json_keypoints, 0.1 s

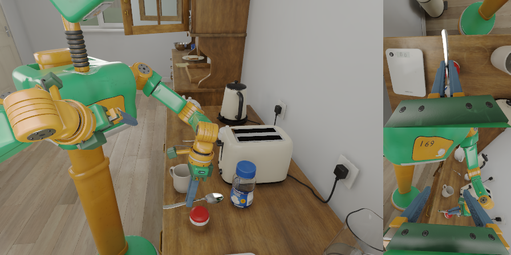R 282 -60 1162, -44 69 -57, 56 71 43, 80. L 387 75 896, -5 -26 -96, -76 63 -13, 7. Camera 692 -283 1419, -56 67 -49, 77 64 1
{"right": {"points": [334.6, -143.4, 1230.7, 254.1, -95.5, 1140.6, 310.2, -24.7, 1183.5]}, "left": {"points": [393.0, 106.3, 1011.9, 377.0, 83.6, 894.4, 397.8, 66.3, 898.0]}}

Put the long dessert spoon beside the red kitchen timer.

{"right": {"points": [334.9, -144.0, 1230.6, 254.4, -96.0, 1140.5, 310.5, -25.3, 1183.6]}, "left": {"points": [423.9, 79.7, 1002.5, 414.5, 54.0, 885.3, 430.2, 42.0, 888.3]}}
